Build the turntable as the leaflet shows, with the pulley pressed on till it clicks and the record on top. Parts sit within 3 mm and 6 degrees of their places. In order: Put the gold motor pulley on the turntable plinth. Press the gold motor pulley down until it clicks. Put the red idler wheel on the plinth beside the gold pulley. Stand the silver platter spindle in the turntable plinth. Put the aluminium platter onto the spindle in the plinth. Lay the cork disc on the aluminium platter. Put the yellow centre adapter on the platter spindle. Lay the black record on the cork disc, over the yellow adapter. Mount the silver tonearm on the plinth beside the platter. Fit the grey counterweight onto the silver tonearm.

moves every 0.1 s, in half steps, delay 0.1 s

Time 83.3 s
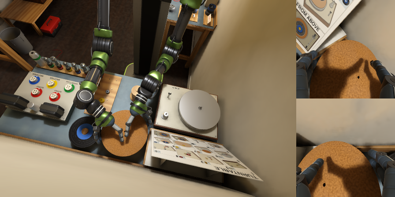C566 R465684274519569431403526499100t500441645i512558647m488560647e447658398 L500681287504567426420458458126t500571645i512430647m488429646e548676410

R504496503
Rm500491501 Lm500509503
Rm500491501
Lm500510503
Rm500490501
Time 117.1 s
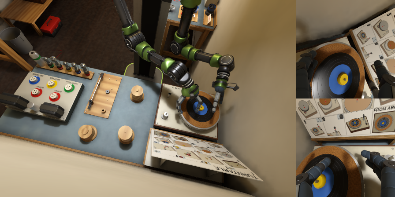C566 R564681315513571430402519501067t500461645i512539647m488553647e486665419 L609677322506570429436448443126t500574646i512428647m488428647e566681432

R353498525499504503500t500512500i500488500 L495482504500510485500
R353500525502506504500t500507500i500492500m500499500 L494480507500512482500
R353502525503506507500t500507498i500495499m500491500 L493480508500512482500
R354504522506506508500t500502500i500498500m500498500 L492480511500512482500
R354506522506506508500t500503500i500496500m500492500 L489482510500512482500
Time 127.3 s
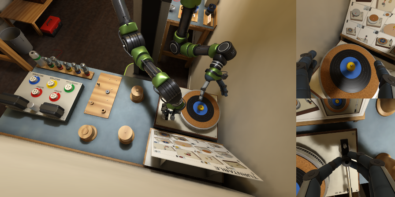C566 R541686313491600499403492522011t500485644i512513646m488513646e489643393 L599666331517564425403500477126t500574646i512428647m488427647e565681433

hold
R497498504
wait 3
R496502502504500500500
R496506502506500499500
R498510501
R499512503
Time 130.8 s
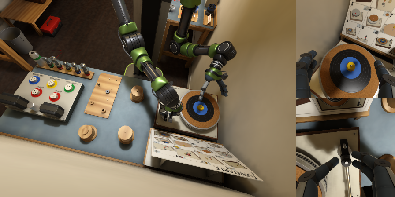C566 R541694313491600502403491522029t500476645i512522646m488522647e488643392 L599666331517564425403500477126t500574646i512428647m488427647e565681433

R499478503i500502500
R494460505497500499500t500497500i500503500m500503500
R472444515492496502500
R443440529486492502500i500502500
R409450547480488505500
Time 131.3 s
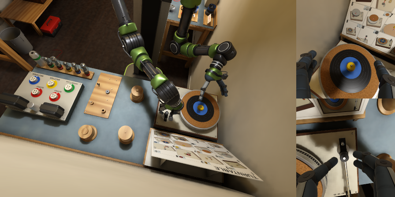C566 R538686314491600498402492520035t500473646i512525646m488525647e487646394 L599666331517564425403500477126t500574646i512428647m488427647e565681433

R384466559477486507500
R370482567473484508500
R365494570473482508500
R363500571471482509500
R361504572472482511500
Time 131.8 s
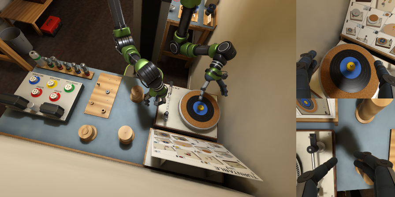C566 R514682325488597478401491511035t500473646i512526646m488525647e473665411 L599666331517564425403500477126t500574646i512428647m488427647e565681433

R361508572472482511500
R360510570473482508500
R360514570473484508500
R362518569473484508500
R364522568471484509500
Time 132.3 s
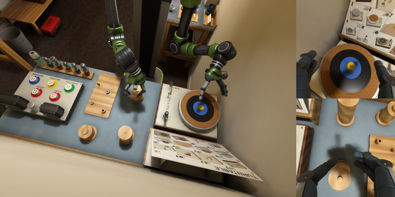C566 R486684338487590458401486501035t500473646i512526646m488525647e459677433 L599666331517564425403500477126t500574646i512428647m488427647e565681433

R366526567471482509500
R366532567471482509500
R370542567471484509500
R378558564471484509500
R388572559473484508500
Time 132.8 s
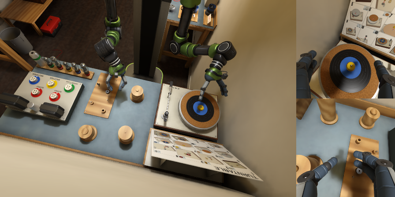C566 R460691351488579440402480493035t500473646i512526646m488525647e453681461 L599666331517564425403500477126t500574646i512428647m488427647e565681433

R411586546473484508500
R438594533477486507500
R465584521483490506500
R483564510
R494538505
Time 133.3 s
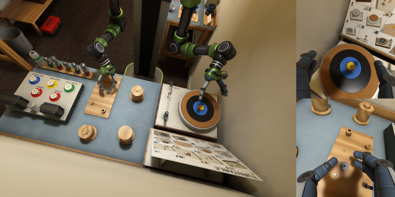C566 R447708357492569428404475487035t500473646i512526646m488525647e458679476 L599666331517564425403500477126t500574646i512428647m488427647e565681433

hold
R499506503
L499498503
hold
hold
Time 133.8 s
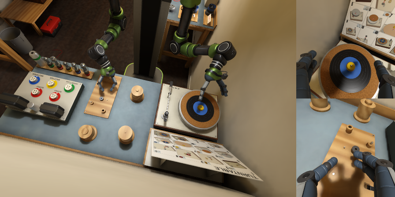C566 R447710357491569428404474487035t500473646i512526646m488525647e458679477 L599666331517564425403500477126t500574646i512428647m488427647e565681433

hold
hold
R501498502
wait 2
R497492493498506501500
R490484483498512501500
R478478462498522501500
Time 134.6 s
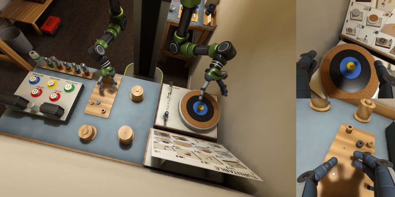C566 R447710356490569428404474489035t500473646i512526646m488525647e458679477 L599666331517564425403500477126t500574646i512428647m488427647e565681433

R466478447498530501500
R456484430497538499500
R450488422497540499500
R451496424498540501500
R459504435498534501500
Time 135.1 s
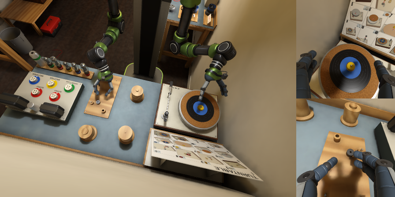C566 R439707344474568431404474510035t500473646i512526646m488525647e454681466 L599666331517564425403500477126t500574646i512428647m488427647e565681433

R473516457498524501500
R485526478
R495522494
hold
R499504503
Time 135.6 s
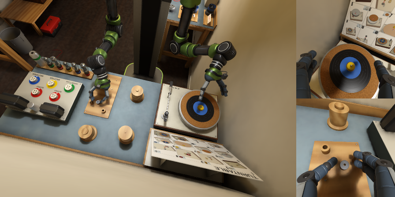C566 R434710337465567435406474523035t500473646i512526646m488525647e453681461 L599666331517564425403500477126t500574646i512428647m488427647e565681433

hold
hold
hold
R501516502
R501530502
R501542502
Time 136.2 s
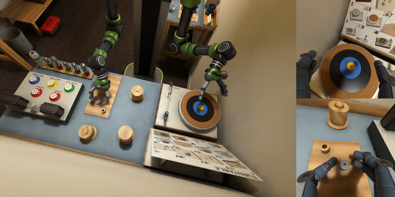C566 R434712337465567435406474523035t500473646i512526646m488525647e454681462 L599666331517564425403500477126t500574646i512428647m488427647e565681433

R501540502
R501528502
hold
hold
R499504503t500504500i500496500m500496500
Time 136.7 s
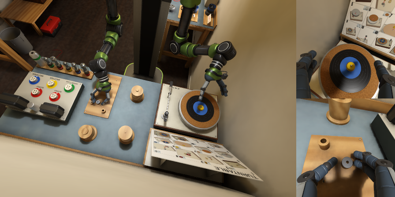C566 R435717337465567434406474523035t500474645i512526646m488525647e454681462 L599666331517564425403500477126t500574646i512428647m488427647e565681433

Rt500511500i500489500m500489500
Rt500503499i500498499m500497499
Rt500507498i500495499m500494498
Rt500511496i500491497m500490497
Rt500508498i500493499m500492498
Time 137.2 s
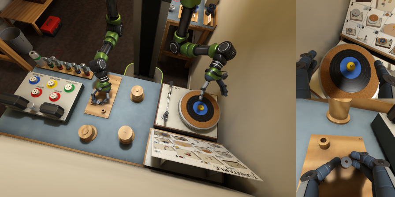C566 R435718337465567435406474523021t500481644i512519646m488520646e454681462 L599666331517564425403500477126t500574646i512428647m488427647e565681433

R499496503t500503500i500498500m500495499
R499488503t500501500m500494499
R499480503
R498476501t500504499m500493498
R500476500
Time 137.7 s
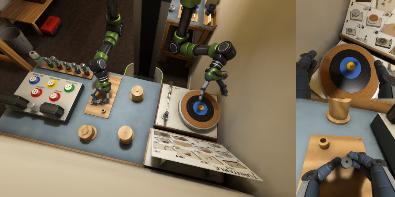C566 R434716337465567435406474523018t500482645i512515645m488519647e454681462 L599666331517564425403500477126t500574646i512428647m488427647e565681433

hold
R501490502t500506498i500498499m500493498
Rt500507498m500492498
Rt500508497i500497499m500491497
Rt500509497i500497499m500490497
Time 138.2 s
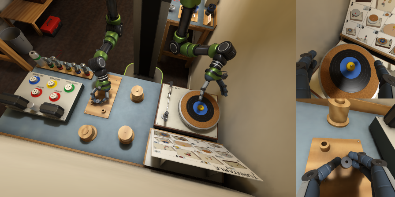C566 R434714337465567435406474523017t500483645i512514645m488519647e454681462 L599666331517564425403500477126t500574646i512428647m488427647e565681433

Rt500509496i500496499m500488496
R503490501t500510496
R510472498500498500500m500487496
R530452493500496500500t500509497i500498500
R552436484500492500500
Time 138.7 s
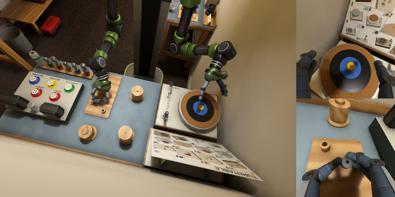C566 R435712337466567435406474523014t500484644i512510644m488520647e453681461 L599666331517564425403500477126t500574646i512428647m488427647e565681433

R580432478502490499500
R603432470502488499500
R618440465500488500500t500509497m500485495
R628448462500488500500
R633454462500486500500
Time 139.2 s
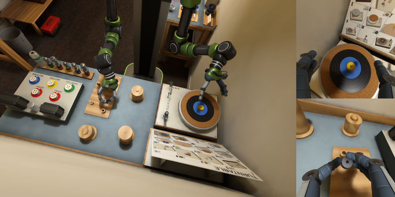C566 R453699331470568433405474516013t500484644i512509644m488520647e453681453 L599666331517564425403500477126t500574646i512428647m488427647e565681433

R634456461500486500500
R636460461500486500500
R636464461500486500500
R636466461499486498500
R636468461499486498500
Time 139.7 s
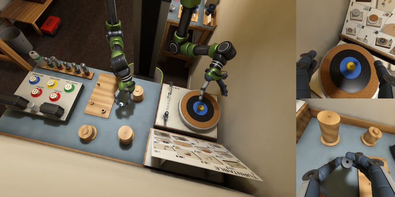C566 R480692323476568431404473507013t500484644i512509644m488520647e458679440 L599666331517564425403500477126t500574646i512428647m488427647e565681433

R636468461499486498500t500507498i500501500m500486496
R636468461502486499500t500506498m500487496
R636470461502486499500t500508498
R638470460502486499500t500510497i500499500m500486495
R638472460500486500500
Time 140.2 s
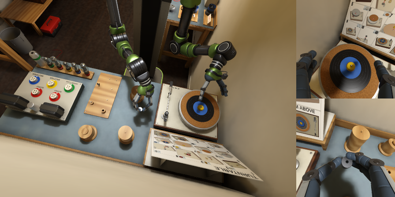C566 R508686314482568429404473498014t500483645i512509644m488519647e469673425 L599666331517564425403500477126t500574646i512428647m488427647e565681433

R637474462500486500500m500485495
R632480465499488498500t500510496
R619486466499488498500
R592500475
R557516484500494500500
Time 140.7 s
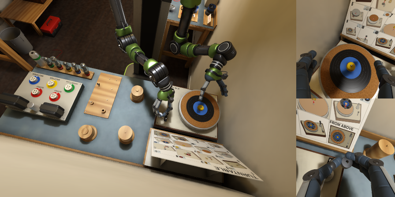C566 R534682306488568428404473490013t500484645i512508644m488519647e482664414 L599666331517564425403500477126t500574646i512428647m488427647e565681433

R526524494
Rt500508497i500501500m500486495
Rt500504499i500504501m500489497
Rt500502500i500505502m500490497
Rt500503499
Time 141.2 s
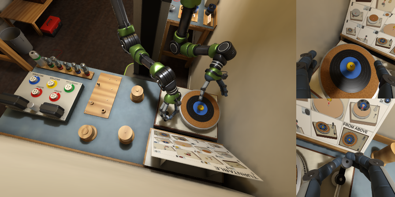C566 R540685304489568428404473489014t500483645i512510644m488519647e483663413 L599666331517564425403500477126t500574646i512428647m488427647e565681433

Ri500502501
Rt500505498m500492497
R498502505
R496506506
R498510505
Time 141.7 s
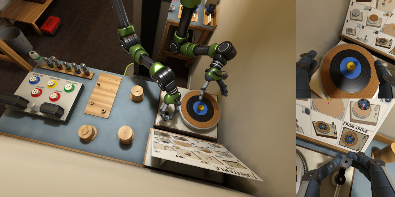C566 R540686305490569428404473488016t500482645i512513645m488518647e483663413 L599666331517564425403500477126t500574646i512428647m488427647e565681433

R497512504
R499514503
R499514503
R499514503
R499512503
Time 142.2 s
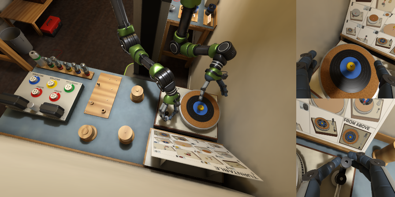C566 R540689305489569428404473488016t500482645i512513645m488518647e483664414 L599666331517564425403500477126t500574646i512428647m488427647e565681433

R497514504
R497512504
R497510504
R499504503
hold
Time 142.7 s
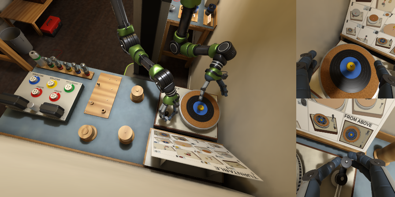C566 R540692305490568428404473488016t500482645i512513645m488518647e482664414 L599666331517564425403500477126t500574646i512428647m488427647e565681433

hold
Rt500503499m500496499
Rt500499500m500499500
Rt500498500i500502500m500501500
Rt500497500i500503500m500502500
Rt500496500i500505500m500504500
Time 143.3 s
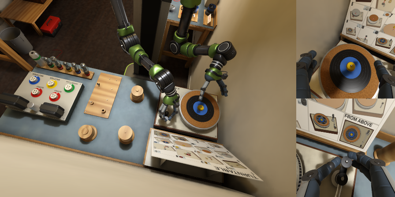C566 R540692305490569428404473488019t500480645i512513645m488520647e482664414 L599666331517564425403500477126t500574646i512428647m488427647e565681433

Rt500495500i500508501m500505500
Ri500508501m500503500
hold
hold
Ri500502500
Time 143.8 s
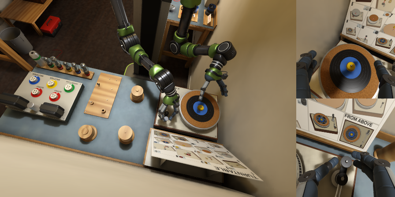C566 R540692305490569428404473488031t500475645i512523646m488524647e482664414 L599666331517564425403500477126t500574646i512428647m488427647e565681433

R498490501t500498500i500503500m500502499
R499476503
R497456504t500493500i500508500m500507500
R495438509
R490424522t500495500
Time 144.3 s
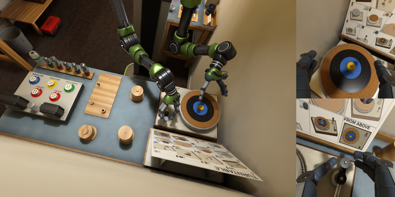C566 R540687305490569428404473488042t500470645i512529646m488529647e483664414 L599666331517564425403500477126t500574646i512428647m488427647e565681433

R486418542
R481422558
R477434564m500501500
R479452558
R483468548
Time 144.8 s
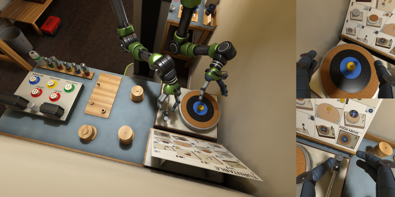C566 R536672315490568428404473488047t500468645i512532646m488531647e481666418 L599666331517564425403500477126t500574646i512428647m488427647e565681433

R488484532500500500500
R493490519
hold
hold
hold
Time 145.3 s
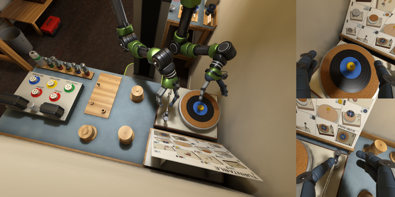C566 R535670319490568428404473488047t500468645i512532646m488531647e480668420 L599666331517564425403500477126t500574646i512428647m488427647e565681433

hold
hold
hold
hold
hold
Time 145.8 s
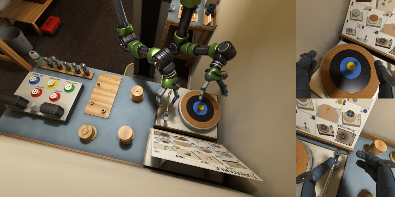C566 R535670319490568428404473488047t500468645i512532646m488531647e480668420 L599666331517564425403500477126t500574646i512428647m488427647e565681433

hold
hold
hold
hold
hold
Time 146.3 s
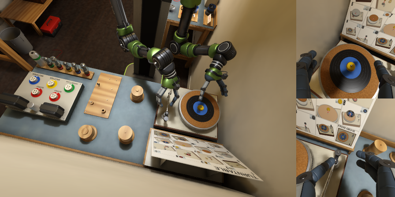C566 R535670319490568428404473488047t500468645i512532646m488531647e480668420 L599666331517564425403500477126t500574646i512428647m488427647e565681433

done
